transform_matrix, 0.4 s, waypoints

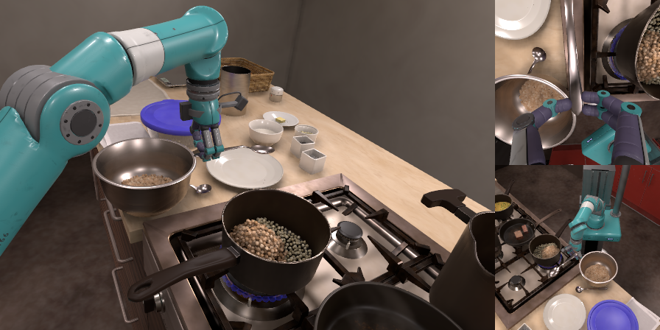R 524 -145 1081, 3 -7 -100, -70 -71 3, 11, tips 0 -14 108, 10 11 109, -10 12 108. Camera -5 -336 1402, 85 16 -51, 26 -96 12
matrix: 0.714 -0.699 0.031 0.524 -0.696 -0.715 -0.066 -0.145 0.068 0.025 -0.997 1.081; gripper: 0.011; thumb: 0.000 -0.014 0.108; index: 0.010 0.011 0.109; middle: -0.010 0.012 0.108

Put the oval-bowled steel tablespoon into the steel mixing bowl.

matrix: 0.911 -0.412 -0.011 0.470 -0.411 -0.905 -0.109 -0.108 0.035 0.104 -0.994 1.101; gripper: 0.000; thumb: 0.000 -0.012 0.107; index: 0.010 0.010 0.108; middle: -0.010 0.009 0.107
